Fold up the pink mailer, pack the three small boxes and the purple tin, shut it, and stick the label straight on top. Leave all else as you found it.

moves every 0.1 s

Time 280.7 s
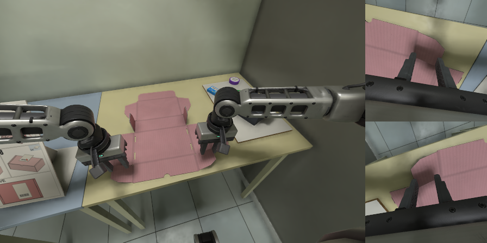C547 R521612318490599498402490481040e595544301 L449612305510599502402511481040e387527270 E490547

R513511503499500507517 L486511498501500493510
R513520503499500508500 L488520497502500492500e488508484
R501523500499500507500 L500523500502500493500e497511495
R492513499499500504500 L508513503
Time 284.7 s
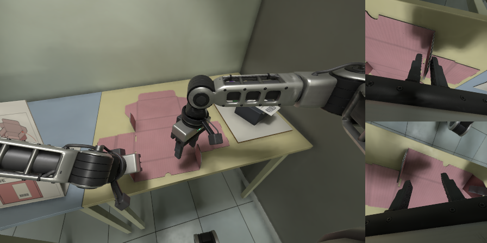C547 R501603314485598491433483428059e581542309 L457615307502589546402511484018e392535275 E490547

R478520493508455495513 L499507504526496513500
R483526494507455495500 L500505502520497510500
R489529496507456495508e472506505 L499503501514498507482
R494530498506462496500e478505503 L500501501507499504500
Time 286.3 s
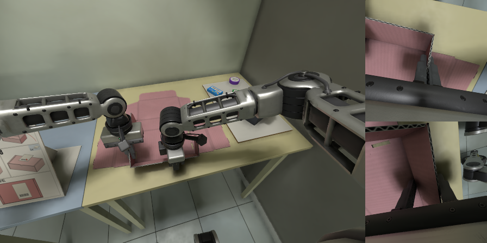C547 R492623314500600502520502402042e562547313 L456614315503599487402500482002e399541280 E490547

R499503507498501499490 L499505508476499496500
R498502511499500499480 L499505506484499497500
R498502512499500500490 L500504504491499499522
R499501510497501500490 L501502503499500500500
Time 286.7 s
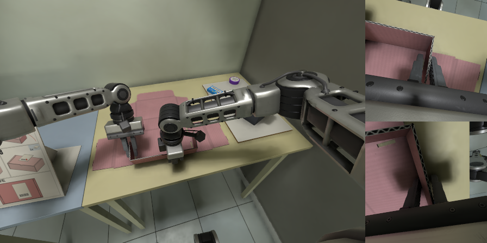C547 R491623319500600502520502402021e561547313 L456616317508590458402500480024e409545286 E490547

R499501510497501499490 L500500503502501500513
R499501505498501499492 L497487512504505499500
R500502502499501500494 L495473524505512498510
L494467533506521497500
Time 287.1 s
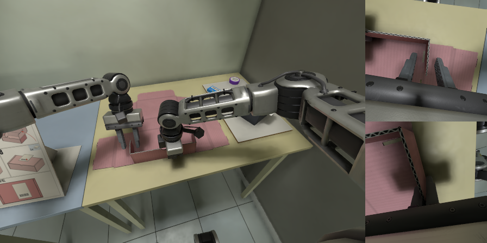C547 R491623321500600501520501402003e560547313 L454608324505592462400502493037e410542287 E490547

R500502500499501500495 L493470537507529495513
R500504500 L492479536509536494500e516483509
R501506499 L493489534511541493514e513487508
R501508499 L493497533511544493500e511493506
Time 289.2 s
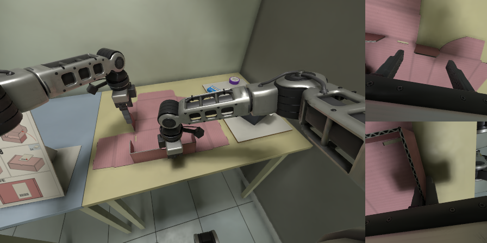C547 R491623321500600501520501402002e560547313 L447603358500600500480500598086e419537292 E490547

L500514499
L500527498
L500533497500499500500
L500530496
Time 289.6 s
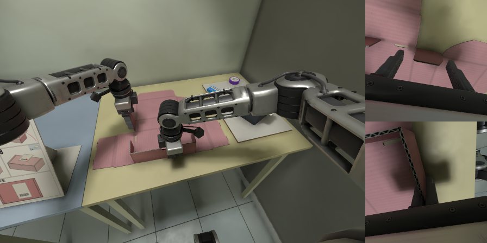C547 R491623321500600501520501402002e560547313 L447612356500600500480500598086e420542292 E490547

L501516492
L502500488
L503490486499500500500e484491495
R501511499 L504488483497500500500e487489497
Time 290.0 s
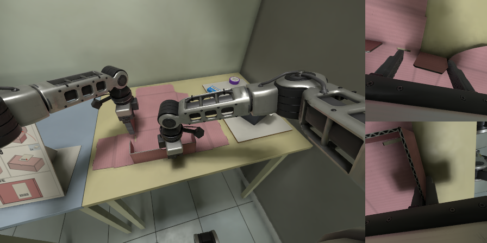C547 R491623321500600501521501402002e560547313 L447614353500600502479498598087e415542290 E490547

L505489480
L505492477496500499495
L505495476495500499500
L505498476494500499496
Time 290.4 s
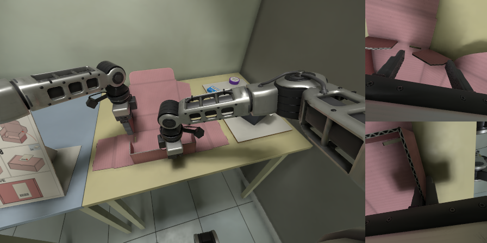C547 R491623321500600501521501402002e560547313 L449608346500600502479498598083e409538288 E490547

L505502476493500499500
L505506476
L505510477493501499500
L504513478493501498500
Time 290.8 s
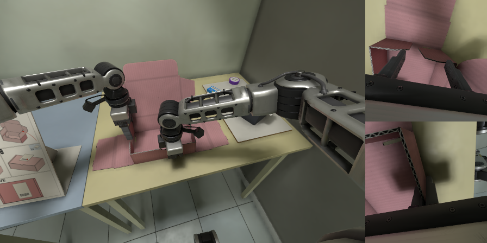C547 R491623321500600501521501402002e560547313 L451606339500600499479501598079e405538286 E490547

L504515479
L503517482494500499500
L502516487
L500515492496500500500
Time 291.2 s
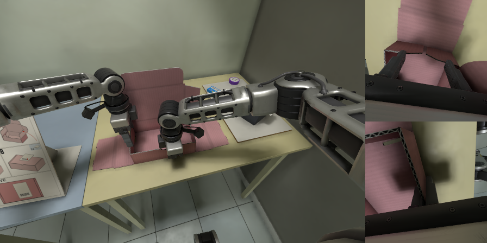C547 R491623321500600501521501402002e559547314 L452607333501600497479503598079e402539284 E490547

L500514495498501500500e499501499
L500514495499501500500
hold
hold
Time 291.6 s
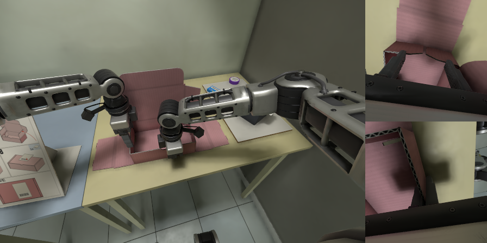C547 R491623321500600501521501402002e560547313 L452607332500600500479500598078e402537284 E490547

R500505500499502500518 L499514498
R501497500 L499513499
R501482504500501500500 L499513500498500500500
R502466503
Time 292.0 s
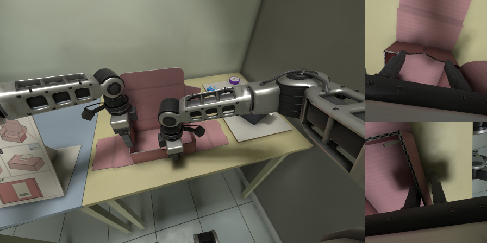C547 R491619321500600500520500402020e560545313 L452607333500600500479500598078e402537284 E490547

R509455506500505500500e515473503
R519453510499513500503e522472501 L498513498
R535467518497526501500e537482495
R548486525496539502500e546493489
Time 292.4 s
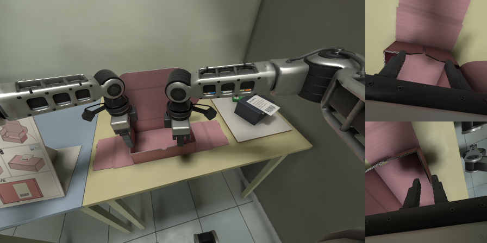C547 R500602325499600499501499400023e571536313 L452608333500600500479500598078e402537284 E490547

R554500529497546502500e546500485
R552507531497548502504e542501483
R549517533496548502500
R546526535496547501500
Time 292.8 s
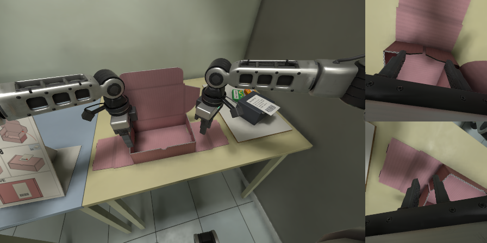C547 R522604337494600497436493423027e588537307 L452607333500600500479500598078e402537284 E490547

R544530534497546501500
R540530532498543501503
R528529523498530501500
R514527513499516501500
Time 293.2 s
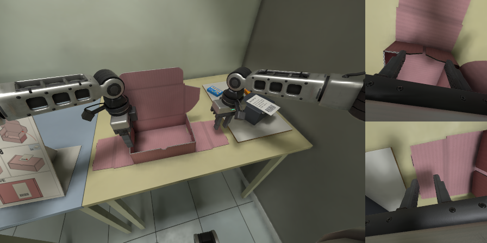C547 R539616350490599497404490473030e593542302 L452607333500600500479500598078e402537284 E490547

R504521506500506500500
R500516502
R495509500e496500502
R492503499
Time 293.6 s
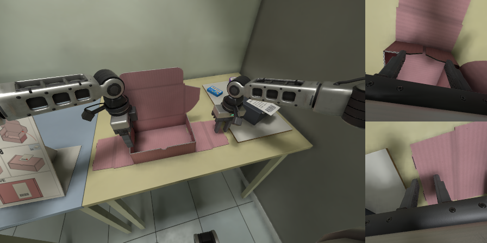C547 R540623351490599497403489478030e592545303 L452607333500600500479500598078e402537284 E490547

R492500500
R496499500
R495494500
R495487500
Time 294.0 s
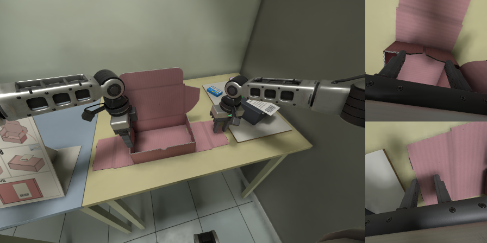C547 R538622350491600498403490478031e591544303 L452608333500600500479500598078e402537284 E490547

R492478499
R487471498
R482468497
R481470497499500500497
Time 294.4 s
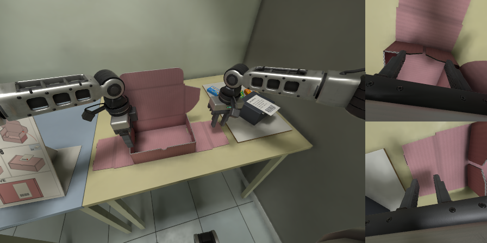C547 R533610349490599498403490478030e591540304 L452608333500600500479500598078e402537284 E490547

R497479501500500499500
R520492506500500498482
R536508509501500495500e512497493
R539520510501500492491e509500494
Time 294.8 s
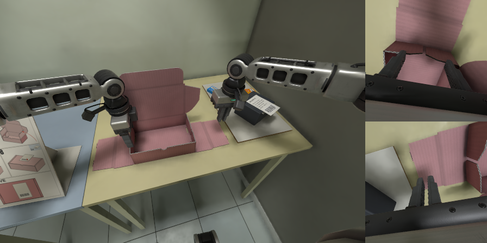C547 R539606351494600499403494478009e594538303 L452608333500600500479500598078e402537284 E490547

R526528507501500493500e502505498
R510529504
R501519502
hold
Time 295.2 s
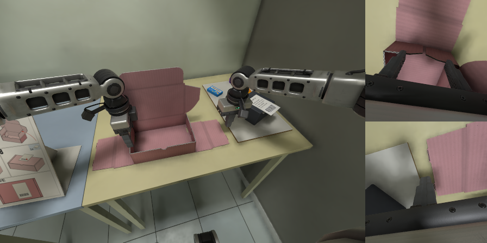C547 R546616352500600500402500478000e594540303 L452607333500600500479500598078e402537284 E490547

R499501501
hold
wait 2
R499502502
hold
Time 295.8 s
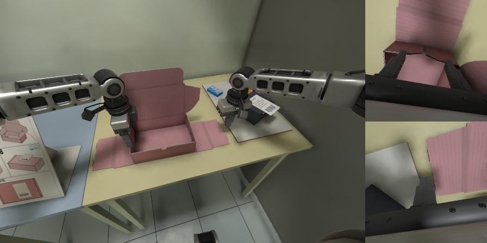C547 R546616352500600500402500478000e594540303 L452607333500600500479500598078e402537284 E490547

hold
hold
R500509500
R500516500
R500519500
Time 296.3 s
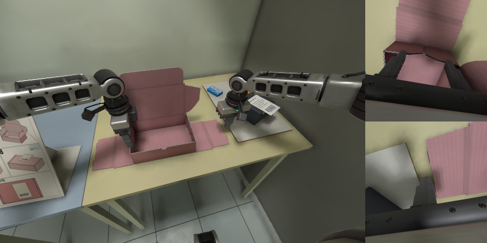C547 R546619352500600500402500478000e593542303 L452607333500600500479500598078e402537284 E490547

R498517500500501500500
R495511499
R492504499
R492497500500500502500
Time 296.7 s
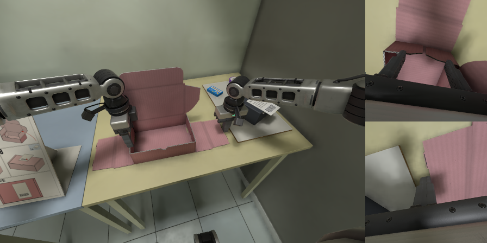C547 R544623352500600500402500479000e591544303 L452607333500600500479500598078e402537284 E490547

R494493500499500505500
R492488499498499508500
R490484499498499508500
R486480498498500507500
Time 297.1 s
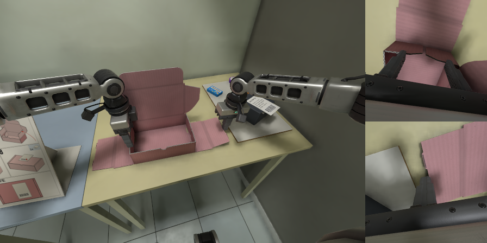C547 R543619351492600498403492479000e594543302 L452607333500600500479500598078e402537284 E490547

R483479498498500506500
R486486498
hold
R496501500500500502500
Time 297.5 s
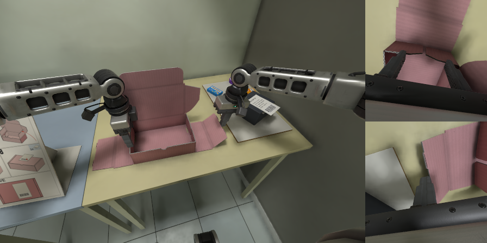C547 R540612350488599497403487479000e595541302 L452607333500600500479500598078e402537284 E490547

hold
hold
R488492499499500504510
R480483497498500508535
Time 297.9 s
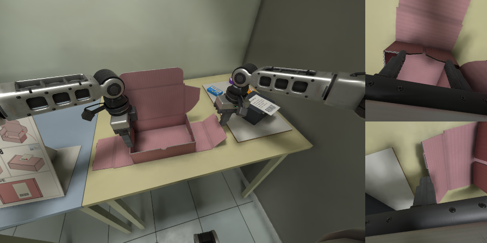C547 R538611350485599497403485479000e595541302 L452607333500600500479500598078e402537284 E490547

R476482496497500512500e501496500
R476487496496500514527
R473495495496500516500
R467502494496500517508
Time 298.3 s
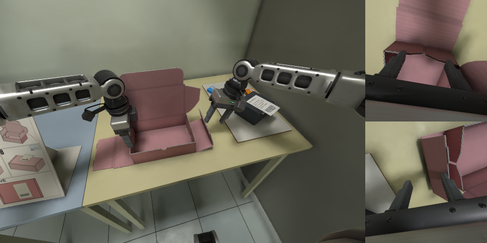C547 R530605348469595493407468480058e596542301 L452608333500600500479500598078e402537284 E490547

R460508492496500517500
R455510491496500516500
R455509491498500510500e484512507
R459506492501500502500
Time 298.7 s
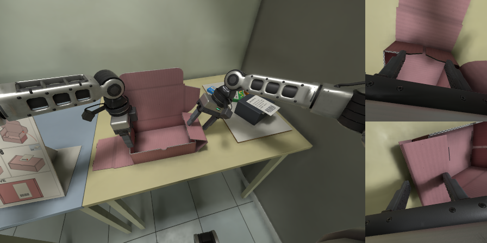C547 R510608344447584489418446482066e591548302 L452608333500600500479500598078e402537284 E490547

R469505497509500493500
R480507503518501486496
R490512507523503481500
R495516509525505480492
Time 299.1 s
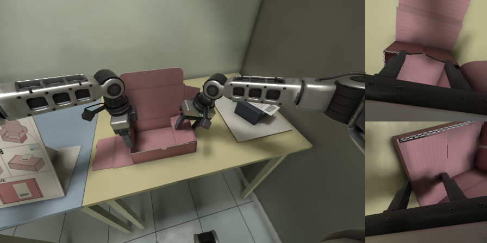C547 R501611344463592509410466474062e584545307 L452608333500600500479500598078e402537284 E490547

R500517509526507482500
R500518508525507486490
R503517507522506491500
R502516505518504496488
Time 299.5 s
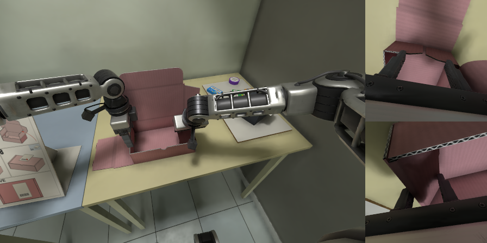C547 R502616347486588545403496476045e577546310 L452608333500600500479500598078e402537284 E490547

R505513504513503499500
R503512502507501501490
R505509502503500501500
R505508501500500500490
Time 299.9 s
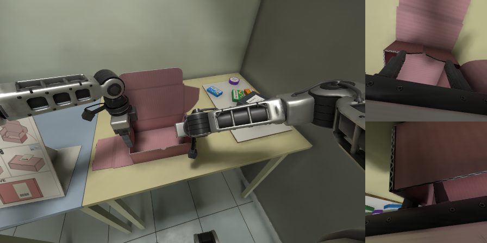C547 R503618348486580558402499478026e578550308 L452608333500600500479500598078e402537284 E490547

R507506502499500499490
R508505502499500497490e502497500
R508503502499500496490e501495501
R506503502499501496491
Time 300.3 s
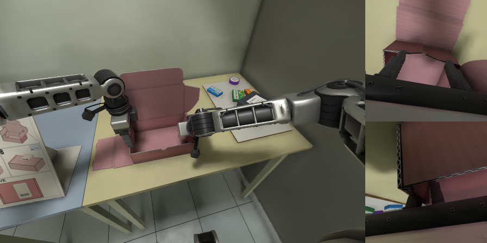C547 R505618348485580558402497478015e580548308 L452608333500600500479500598078e402537284 E490547

R505503501499501496492
R502503501499500497495
hold
hold
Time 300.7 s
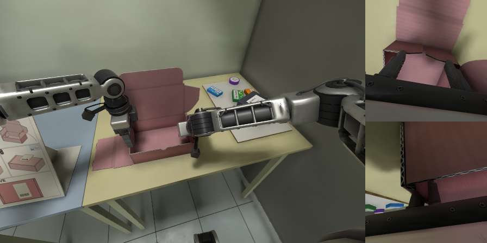C547 R506617348487580558402500479008e580548308 L452608333500600500479500598078e402537284 E490547

R502503501499500500509
hold
R502506501
R502511501
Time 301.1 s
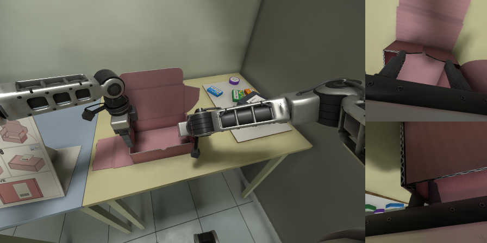C547 R506618348487580558402500479009e580548308 L452608333500600500479500598078e402537284 E490547

R502517500
R502522500
R502524500
R502522500
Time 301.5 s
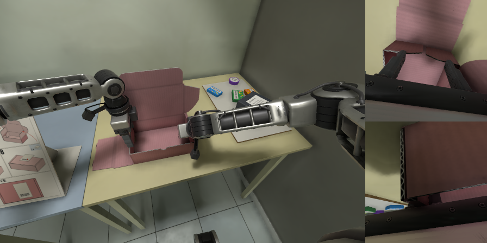C547 R506620349487580558402500479010e579550308 L452608333500600500479500598078e402537284 E490547

R502523501499500499500
hold
hold
hold
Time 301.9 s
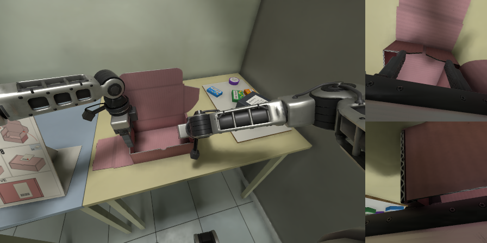C547 R506621349488581557402500479009e579550308 L452608333500600500479500598078e402538284 E490547

hold
hold
R501510502500500500510 L499502498
R500501502e501497501 L498492498497499500497
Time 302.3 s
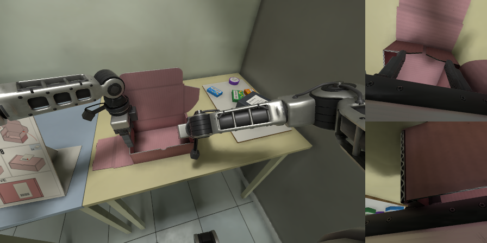C547 R506620348488582556402500479012e579550308 L452607333500600499479501598079e402537284 E490547

R500499503501499501500 L497488497498491499500
R501498504 L495489497499480499491
R507500504 L490499496498468498500
R513500504501501500491 L485508496498459498485
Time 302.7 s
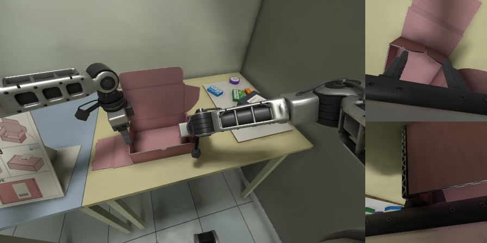C547 R507619349487581557402500478019e580548307 L450604331503600497453504588070e399536281 E490547

R516501503 L482513495499454498500e486504488
R516501504 L482515495499453498493
R516501504 L482515496499452497500
R516501504 L482516496498453497495
